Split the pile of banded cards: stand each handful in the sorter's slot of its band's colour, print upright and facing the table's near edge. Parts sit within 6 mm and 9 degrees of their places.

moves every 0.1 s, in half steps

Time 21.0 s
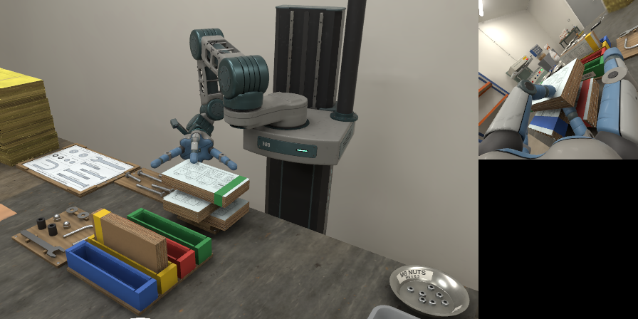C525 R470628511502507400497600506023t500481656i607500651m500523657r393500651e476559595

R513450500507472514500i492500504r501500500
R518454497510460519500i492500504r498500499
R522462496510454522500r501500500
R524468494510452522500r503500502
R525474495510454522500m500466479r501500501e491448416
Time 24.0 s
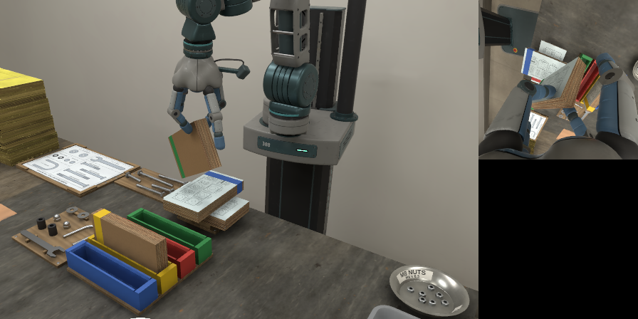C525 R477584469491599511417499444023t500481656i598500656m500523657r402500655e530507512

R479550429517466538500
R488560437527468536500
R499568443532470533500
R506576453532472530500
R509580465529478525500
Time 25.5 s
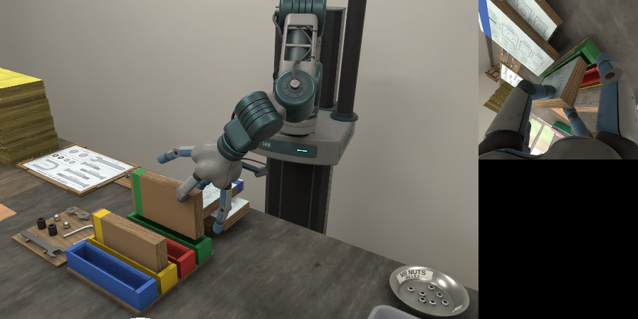C525 R475616450446578532445496417023t500481656i597500656m500523657r402500655e533525476

R500524500
R500524500502500501500
R500528500
R500534500
R499536502
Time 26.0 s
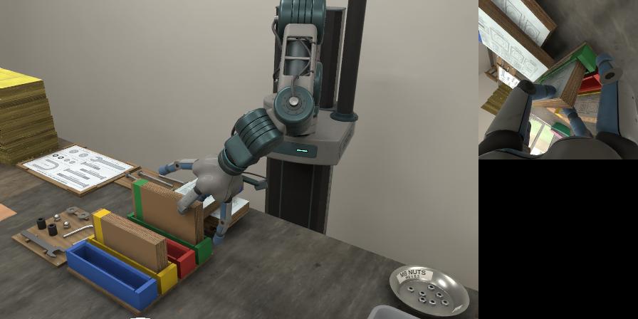C525 R474624450445577533445496417023t500481656i597500656m500523657r402500655e532528472

R500532500
R500524500
R500516500
R500508500
hold
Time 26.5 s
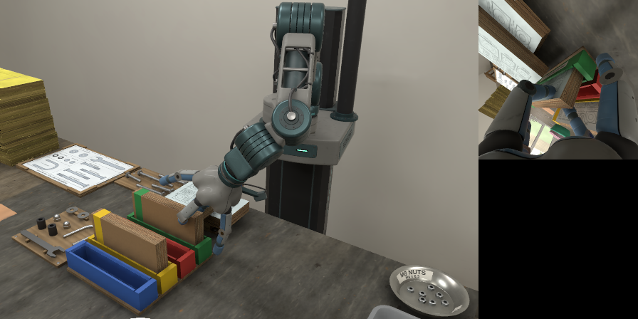C525 R474630450445577533445496417023t500481656i597500656m500523657r402500655e532531470

R500502500
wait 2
Rt500510495m500481490
R500500497t500499500m500499500
R500496497t500498500m500502500
R498490499497498500500t500500499m500501500
R500470500497500500500t500499500m500502500
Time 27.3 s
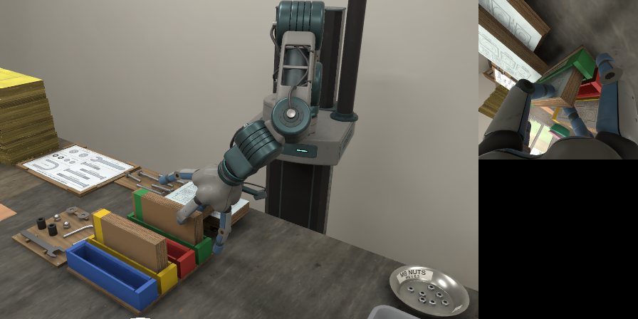C525 R474628450445578531445495416028t500478656i597500656m500526657r402500655e532530471

R499452504497504495500t500495500i502500499m500504500r498500499
R493450518490514484500t500491501i513500493m500506500r487500493
R484458534485526471500t500493501i518500489m500504500r485500491
R481470544483534464500i518500489r482500489
R482480548483536462500i515500489r484500489
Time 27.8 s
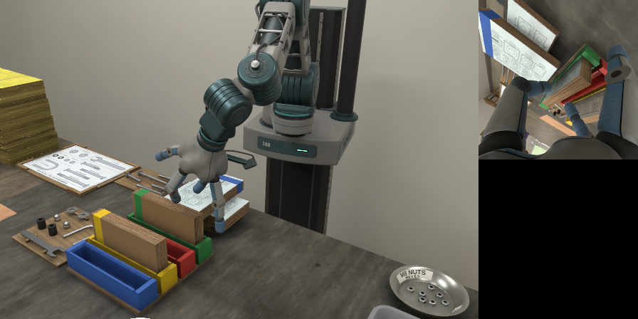C525 R472618457469590530430499429041t500470657i615500646m500530657r386500646e525520482

R485488554486536459500r488500491e449478553
R484492558488536458500i507500494r493500494e444486549
R485498561488538458500e437492546
R482504564490540460500r498500498
R482508569491540458500
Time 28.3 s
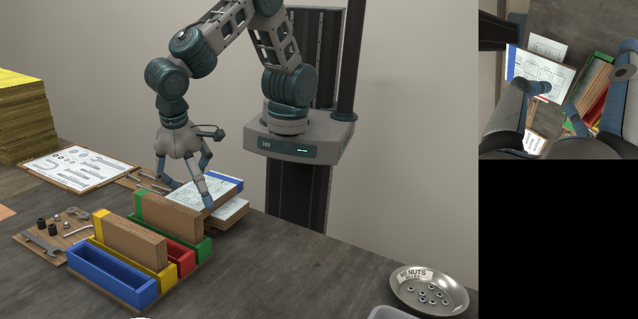C525 R469617472512597523413521455041t500470657i623500639m500530657r377500639e510516495

R484512573493540459500
R483516575494542461500
R486520575493542462500
R487524573493542462500
R488524575493544462500
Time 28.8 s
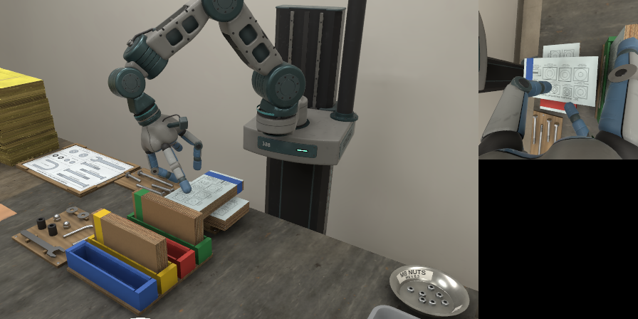C525 R467622490549587506414549485041t500470657i624500638m500530657r376500638e489520508

R490522573492544464500
R491518572490544465500
R494516569490544465500
R495516564490544465500
R497516561489544467500
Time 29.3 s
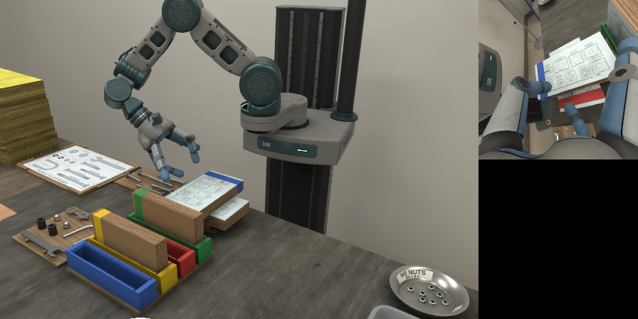C525 R466626507570567475433574511041t500470657i624500638m500530657r376500638e466529529

R498516557489544467500
R500520552489544467500
R502524547488544465500
R506528536486542467500
R509530526489536470500
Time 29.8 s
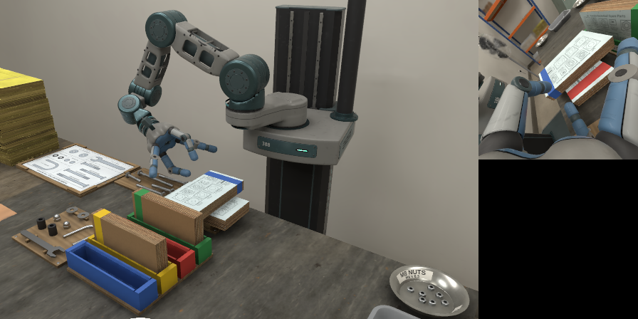C525 R466631518570541441466591522041t500470657i624500638m500530657r376500638e450543558

R508528515491528477500
R506522508493520483500
R505512504497510492500
R503504500500504497500
hold
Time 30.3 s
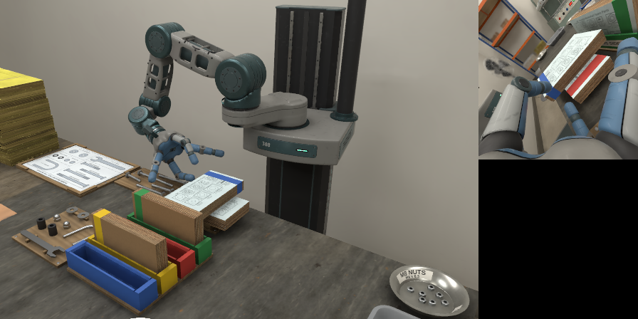C525 R468635520566531431479595522041t500470657i624500638m500530657r376500638e447553570

hold
hold
R512508492
R526514485
R531518482
R531516482
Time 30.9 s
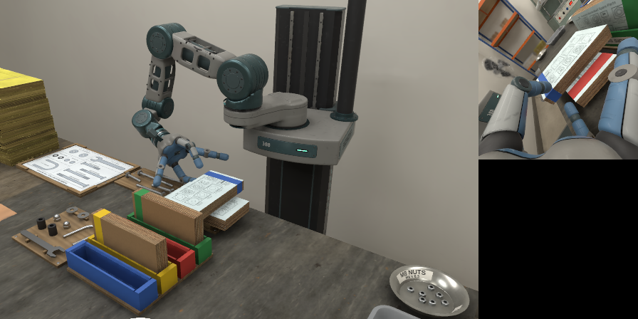C525 R472637517566531431479595522041t500470657i624500638m500530657r376500638e449553568

R528512482
R526506483
R524504484
R522500487
R511492494499498492500
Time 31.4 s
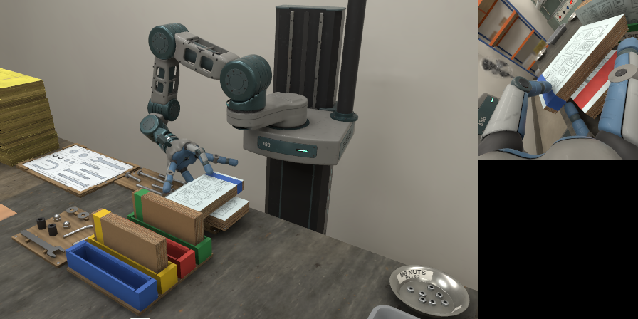C525 R479639513566531431479595522041t500470657i624500638m500530657r376500638e451553565

R498486499497500482500t500505500m500495500
R492484501497502473500
R492482501496502470500t500505500m500499500
R494486500497502473500t500505500m500502500
R496492502496504478500t500505500
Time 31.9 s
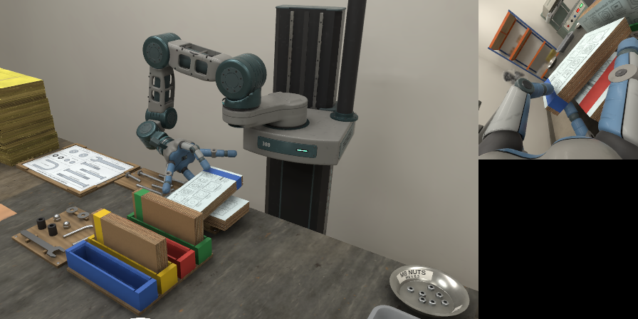C525 R477635513570515430500598520034t500476658i624500638m500529658r376500638e444562569

R499494502t500505500
Rt500505500
R500498500t500505500
R500498500t500505500
R500496500t500505500
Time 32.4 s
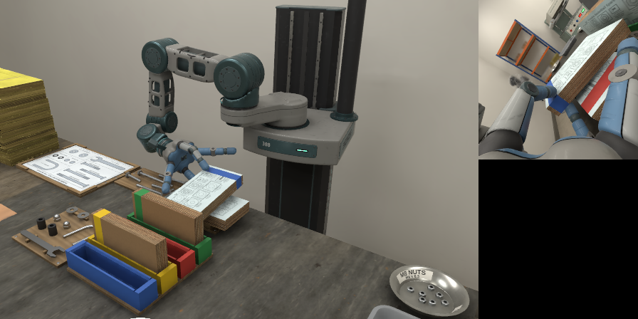C525 R477633513570510429505598519028t500483658i624500638m500531658r376500638e443565571

R500496500
Rt500508495i498500502m500484494r501500501
R500498500t500515490i493500506m500470486r504500504
Rt500521486m500461478r507500506
R500498500i493500505m500464479r507500506
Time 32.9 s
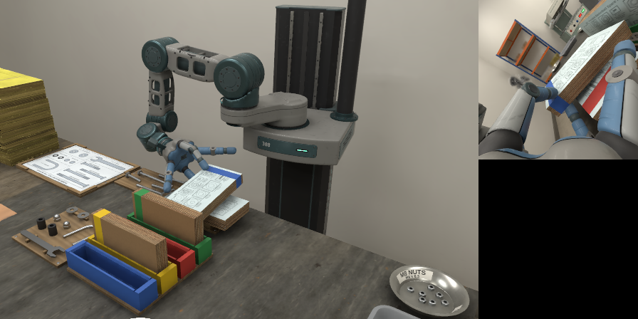C525 R477633513570510429505598519024t500486656i619500643m500529657r379500641e443564571

Ri493500505r507500506
Ri493500505r507500505
Ri493500505r507500505
R502490501i493500505r506500504
R502470501500498503500i493500504r507500505
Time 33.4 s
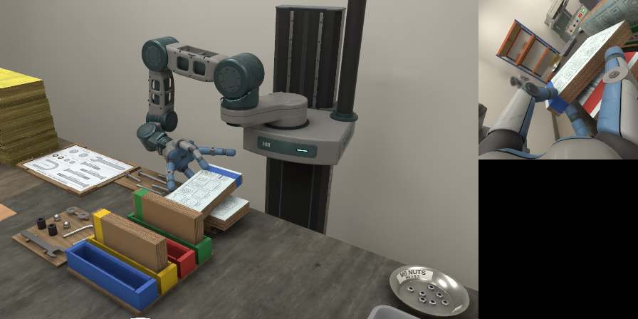C525 R477632513570510429505598519023t500486656i609500650m500529657r389500649e444563571

R500456503501490511500i493500504m500465480r507500504
R497450503500480524500i493500504r505500503
R492454501498472536500i493500504r501500500e532418435
R490460496499468541500r502500501e537420424
R486466488496466541500r503500502
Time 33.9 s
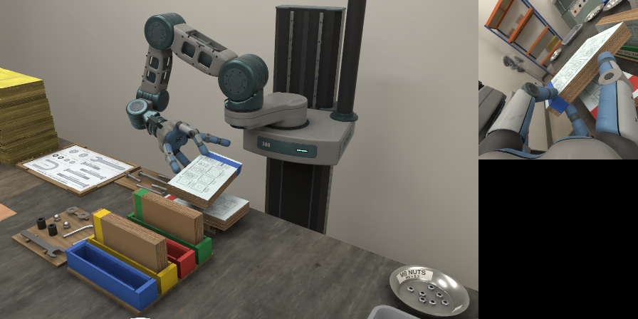C525 R476621514577529443478596518023t500486656i599500655m500529657r395500652e450543559

R483468480493466542500
R481470473492466543500
R480468465489468543500r500500499
R477468459487468542500
R474468454487468542500
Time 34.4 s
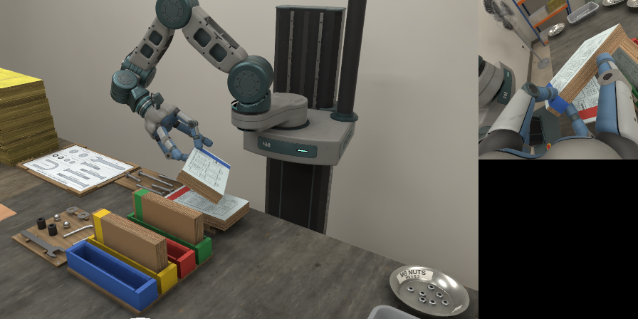C525 R470613506574556464439579499023t500486656i598500656m500529657r398500654e462528540

R474464448487468542500r504500502
R470462445486470541500
R466460444486470541500
R463458445487468542500
R460454439486468544500
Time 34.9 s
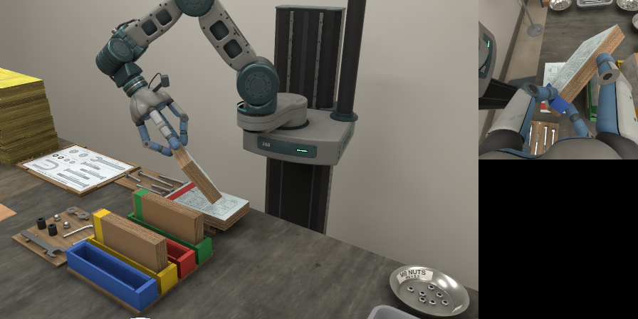C525 R461604492556579476418549470023t500486656i598500656m500529657r402500656e475519527

R456452435486470544500
R446454427485470542500
R439458418486470541500
R431468409484472539500e500514460
R425480403483476535500
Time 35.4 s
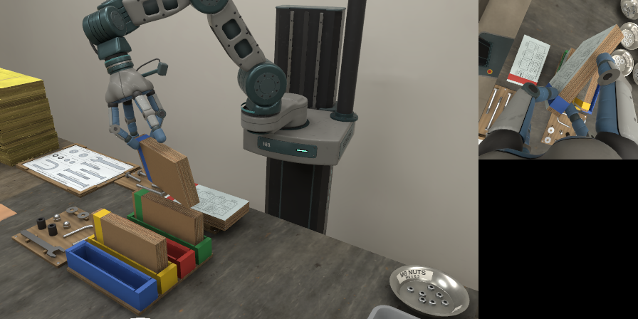C525 R446593472529593477419511443023t500486656i598500656m500529657r402500656e481517517

R425492401481476531500
R422502401479476530500
R427510408479478527500
R436516418480480523500
R452522440486484517500
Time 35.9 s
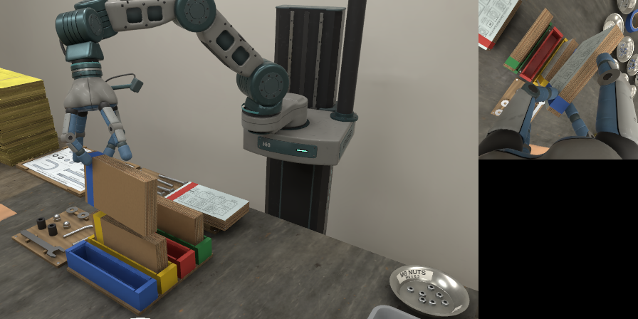C525 R427593447512594467435482427023t500486656i598500656m500529657r402500656e472527508

R468528464492488509500
R483524483496494505500
R491514495
hold
hold
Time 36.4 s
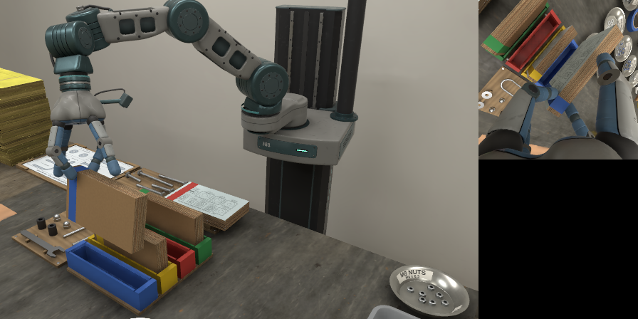C525 R422598442509593464440476424023t500486656i598500656m500529657r402500656e469531505

R497514497502500494500
R494530492505500491500
R488550492506502490500
R494558492505502491500
R498556496502500494500
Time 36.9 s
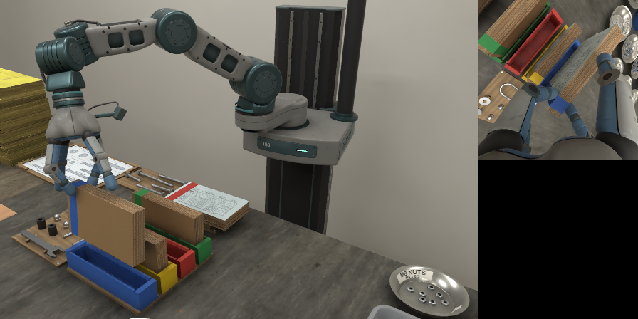C525 R421607440515594468438484423023t500486656i598500656m500529657r402500656e461538503

R498548499e502526489
R499538502
R500530500
R498524499501500498500
R497522497504500498500
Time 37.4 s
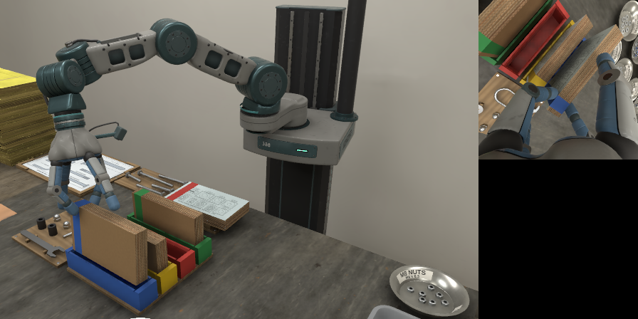C525 R421617440517593469438485423023t500486656i598500656m500529657r402500656e461544501

R495528493505500497500
R497532492507500495500
R494536492508500494500
R492534493505502494500
R495528496504500495500e468532512
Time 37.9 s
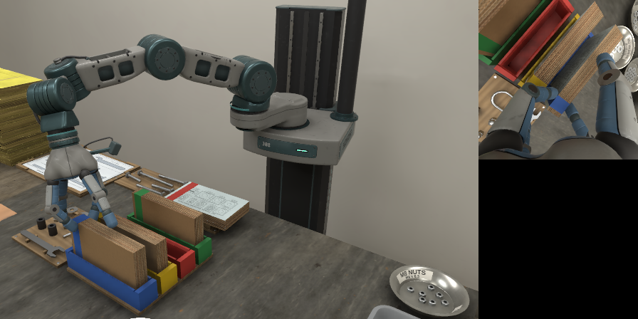C525 R419626438520595475437493422023t500486656i598500656m500529657r402500656e453553500

R500518500e483510514
R500508503500500500500e491498508
R500506503e496498505
Re497498503
hold
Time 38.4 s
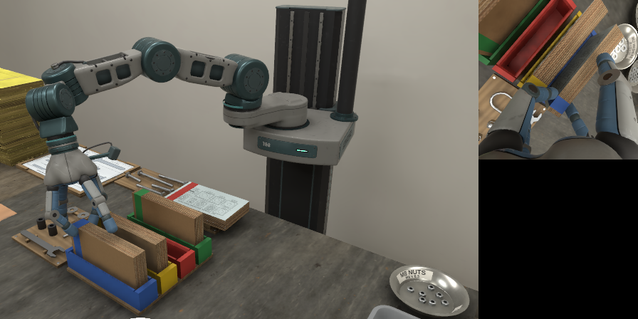C525 R419628438521595476438494422023t500487656i598500656m500529657r402500656e451554502

hold
hold
R497504495497500500500t500510495m500481492
R494502492496502502500t500499500m500499500
R492498488493502505500t500498500m500502500
R494490489492502506500t500496500m500504500
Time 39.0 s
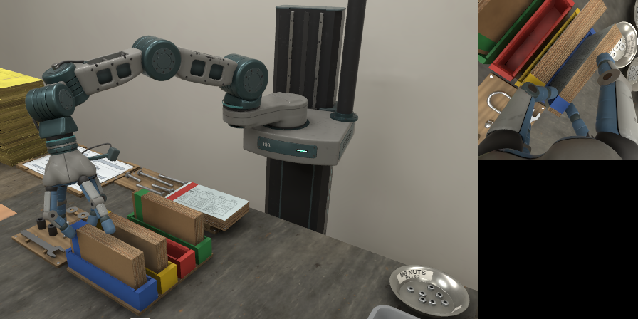C525 R418628437519595474437492423027t500485657i598500656m500531658r402500656e451552502

R497468495493502505500t500488500i507500496m500505499r493500496
R503452505497502503500t500490500i513500493m500501499r487500493
R526450522506500500500t500481501i515500491m500512500r485500491
R550456540511498496500t500475501i514500491m500522500r486500491
R563470552514496496500t500469501i509500493m500533500r488500491
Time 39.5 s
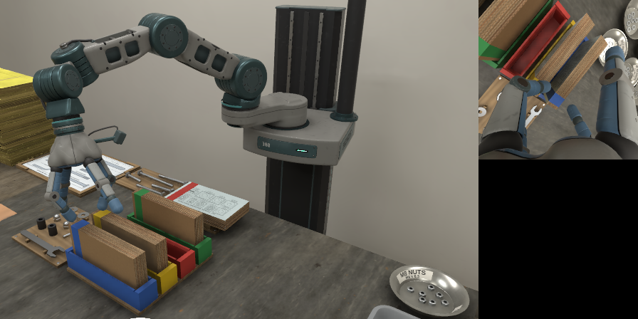C525 R421619439518595473437490423051t500468657i611500649m500538657r390500649e457538506

R568484559514494496500t500465500i506500495m500536500r489500491
R571494561515494497500t500474500i506500495m500524500r492500493e541440532
R575500563515494497500t500485499i505500495m500510499
R576502565514494499500i505500495
R576504565511496502500i504500496m500498500r499500499
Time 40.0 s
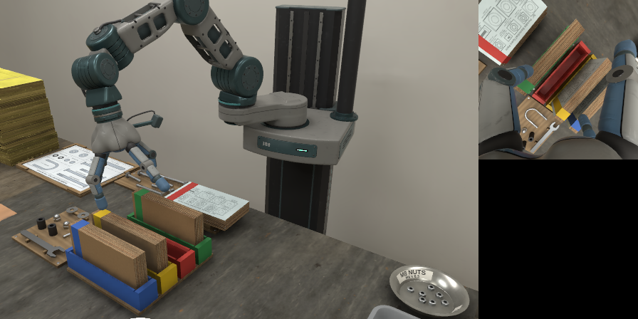C525 R442616457520597487440502420126t500428658i621500641m500574657r377500639e469522515

R579502568512496505500m500499500
R579498574512494505500
R583498575512494505500
R583502575510494506500
R583520572509494511500
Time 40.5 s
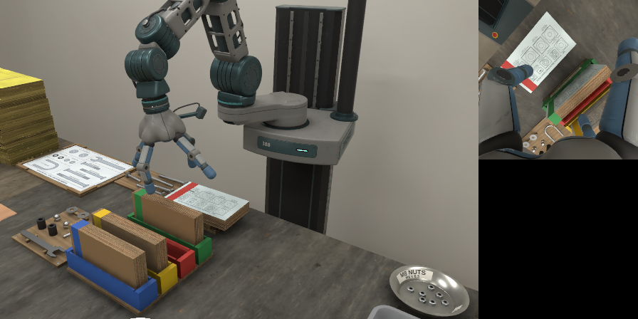C525 R463616476515599496444505418126t500428657i624500638m500573657r376500638e485510527

R577542567508496512500
R565566551507498514500
R549578535504500514500e509504481
R533566523502500513500e497510476
R520544517499500510500e496508483
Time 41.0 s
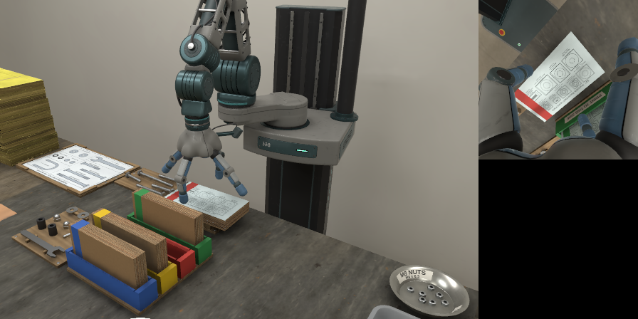C525 R478632488503600500445502417126t500428657i624500638m500573657r376500638e492509528

R509522508e499504492
hold
hold
R500498500
hold
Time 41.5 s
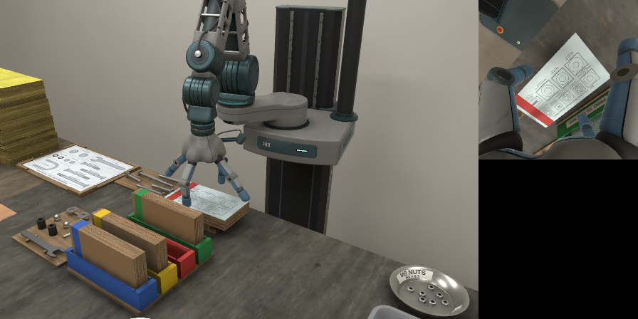C525 R479635489501600500445500417126t500428657i624500638m500573657r376500638e492510527

R502508501
R503524503502500501500
R503534503t500506500m500495500e488516474
R502538501e483520477
R499528502m500495500e485518487
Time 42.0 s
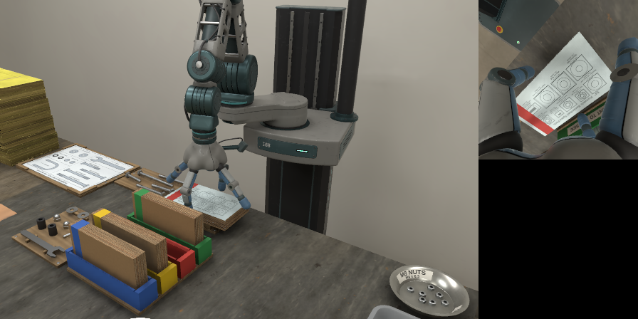C525 R480641490500600501445500417118t500432657i624500638m500570657r376500638e490513522

R500514500t500505500m500495500
R501506498t500506500m500495500
Rm500495500
R500502500t500500501m500495500e498504506
R500502500t500505500i499500501m500491500r500500501e496506510
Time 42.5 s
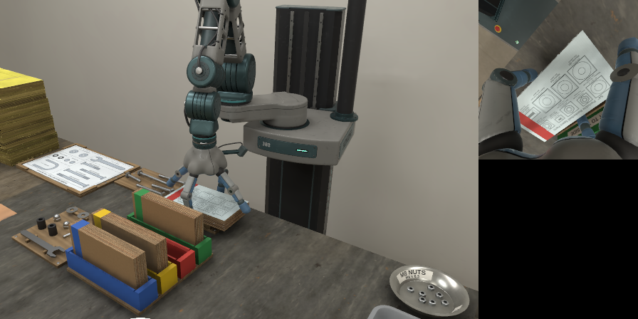C525 R480644490500600500445500417109t500437657i624500638m500565657r376500638e489514521

R499504502t500516499i497500503m500476498r503500503
Rt500527496i494500505m500463494r507500506
R500498500500502500500t500528495i493500506m500459492
R500488500500508500500t500529495i493500505m500458491r507500505e501496520
R503482500500520500500i493500505m500457491r507500505e503496524
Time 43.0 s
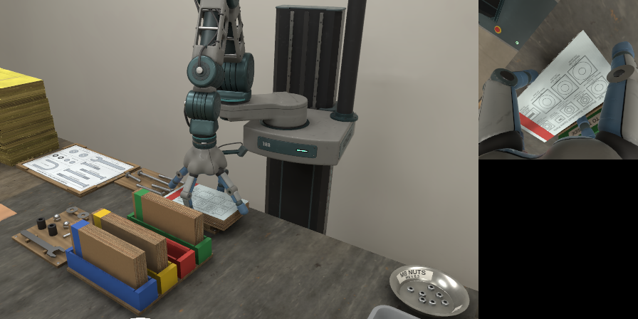C525 R480643490500600500443500418105t500439657i617500644m500564657r383500644e488515523

R504486501500534500500i493500505r507500505e503498518
R503494500500546500500i493500505r507500505
R503498500500550500500i493500505r507500505
R504498501500550500500i493500504r507500504
R504500501500552500500i493500504r507500504
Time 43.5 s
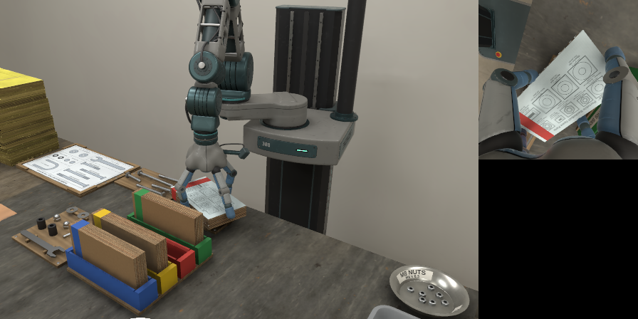C525 R481641490500600500415500447105t500439657i610500649m500564657r390500649e489514525

R503500503500552500500e500502503
R504500501500552500500i493500504r507500504
R504498501500552500500
R504498501500550500500
R503500503500550500500
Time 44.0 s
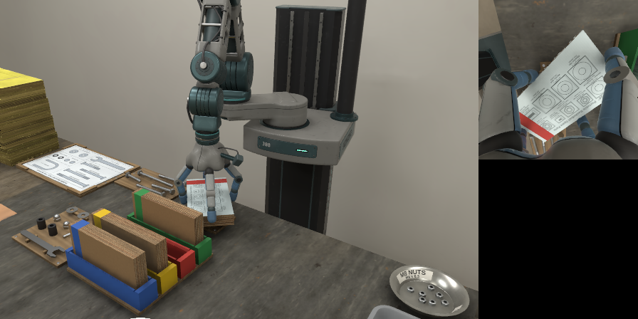C525 R482641490500600501400500492105t500439657i609500649m500564657r390500649e490514525

R503500503499552502500e502502507
R503500500499552502500
R504498501500552500500e501504508
R504500501500550500500
R504502501500548500500
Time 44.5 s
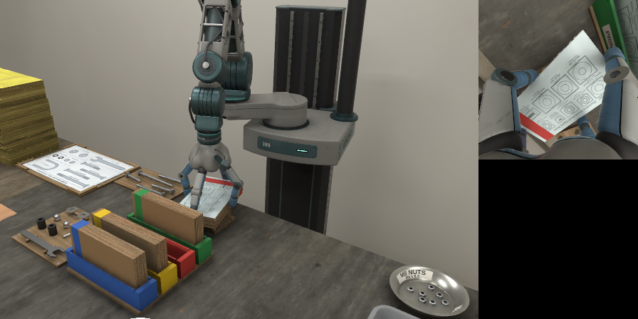C525 R483641491500600500408499539105t500439657i609500649m500564657r390500649e490514527

R503508500500540500500
R502516501500524500500
R502516501500512500500
hold
hold
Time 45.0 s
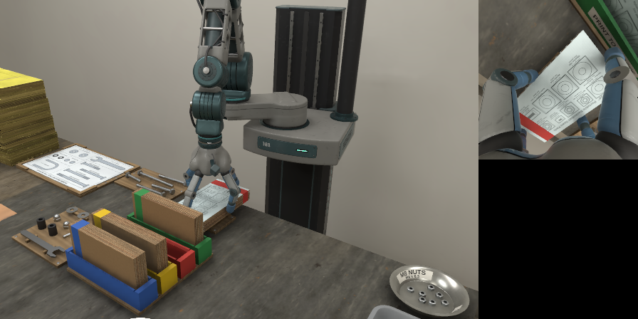C525 R483644491500600500418500558105t500440657i609500649m500564657r390500649e490515524

R500502500
hold
Rt500521497i495500503m500467495r505500503
Rt500507500i498500501m500489500r502500501
R500500500t500499500i499500500m500501500r501500500
R499496502t500497500i499500500m500503500r501500500
R499490502t500495500i499500500m500505500r501500501
R499472502t500488500i503500498m500510500r497500499
R500458503501500498500i511500493m500508500r490500493
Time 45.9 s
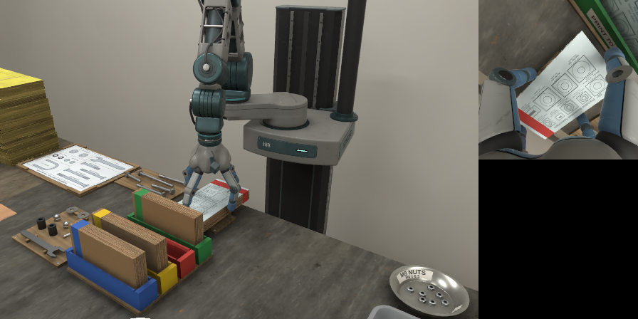C525 R483641491500600500418500558117t500433657i609500649m500569657r389500648e490514527

R507454517504500490500t500494500i510500494m500503500r489500491
R511458533504500477500t500508500i512500491m500493500r489500491
R507468543503502463500t500513500m500488500
R496478541497502455500t500513500m500488500
R475490529485506453500t500513500m500488500
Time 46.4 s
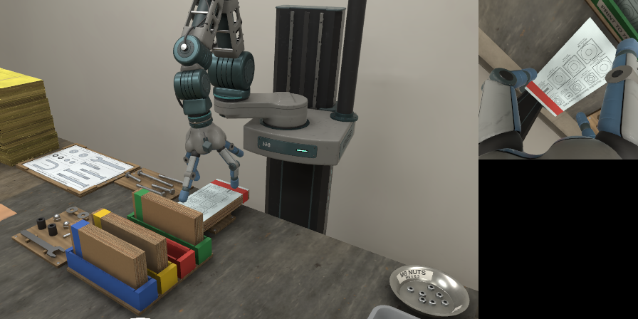C525 R485631499523597501421518558107t500438657i623500639m500564657r376500638e485511539

R459500520474510457500t500513500m500488500
R462504525466514460500t500512500m500488500
R476502534465516464500t500512500m500488500
R486500541462520470500t500512500m500488500
R492502543461524474500t500510500m500488500
